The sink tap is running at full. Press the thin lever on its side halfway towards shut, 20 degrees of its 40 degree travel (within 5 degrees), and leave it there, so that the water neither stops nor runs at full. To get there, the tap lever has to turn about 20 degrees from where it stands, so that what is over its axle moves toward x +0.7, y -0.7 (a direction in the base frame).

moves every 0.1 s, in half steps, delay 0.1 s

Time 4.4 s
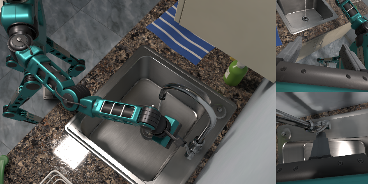C562 R551769338560579489449527419000e457752374 L466718504511557418402491480094e445747588

R481484511499500494540
R463472517499500494540
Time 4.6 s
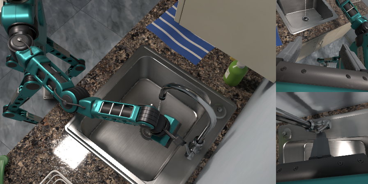C562 R550768339561579488449527419000e456753373 L466718504511557418402491480094e445747588

R449460520499500497540
R439446518500500496540
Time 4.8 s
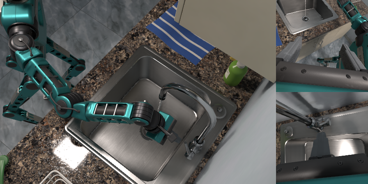C562 R545764341562577488449528418000e451757369 L466718504511557418402491480094e445747588

R436438511500500496540
R445442505500500496540
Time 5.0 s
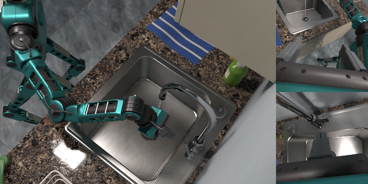C562 R539758343564576487450528418005e445757365 L466718504511557418402491480094e445747588

R457452503500500496540
R468464501501500498540
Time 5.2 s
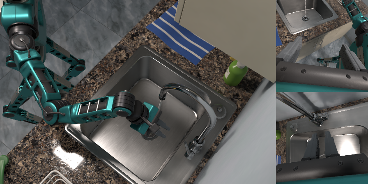C562 R533752343565575487450529418023e441756362 L466718504511557418402491480094e445747588

R479474499501500498540
R489486498500500500540
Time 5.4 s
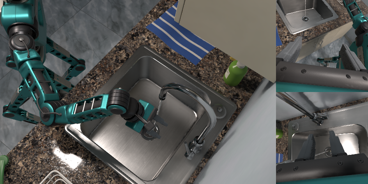C562 R530748343566574487450530419041e439756361 L466718504511557418402491480094e445747588

R496496500500500500540
R500502500500500500540
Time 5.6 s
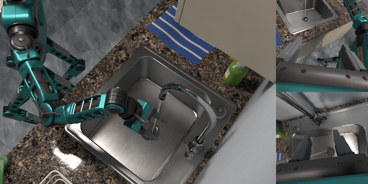C562 R529747343566574487450530419059e439755360 L466718504511557418402491480094e445747588

hold
hold
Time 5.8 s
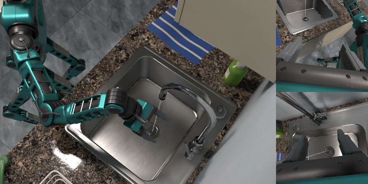C562 R529747343566574487450530419077e438755360 L466718504511557418402491480094e445747588

hold
hold
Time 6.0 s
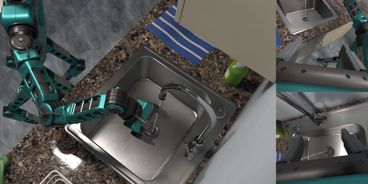C562 R529747343566574487450530419094e438755360 L466718504511557418402491480094e445747588

hold
hold
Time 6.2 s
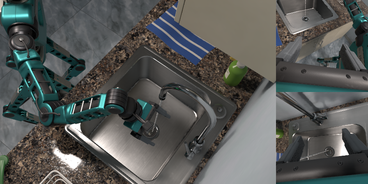C562 R529747343566574487450530419094e438755360 L466718504511557418402491480094e445747588

hold
hold
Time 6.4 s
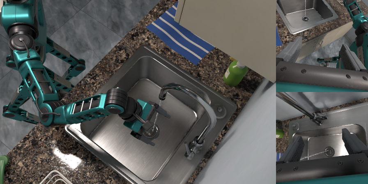C562 R529747343566574487450530419094e438755360 L466718504511557418402491480094e445747588

hold
hold
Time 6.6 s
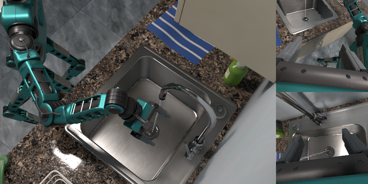C562 R529747343566574487450530419094e438755360 L466718504511557418402491480094e445747588

hold
hold
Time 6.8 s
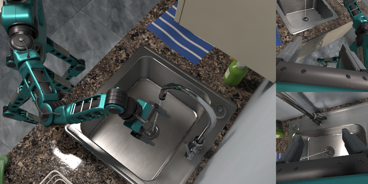C562 R529747343566574487450530419094e438755360 L466718504511557418402491480094e445747588

hold
hold
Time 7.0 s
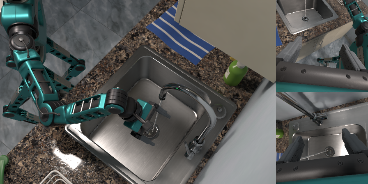C562 R529747343566574487450530419094e438755360 L466718504511557418402491480094e445747588

hold
hold
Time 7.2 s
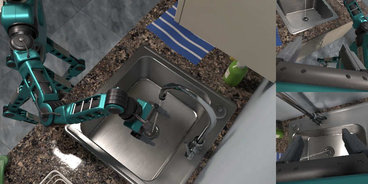C562 R529747343566574487450530419094e438755360 L466718504511557418402491480094e445747588

done
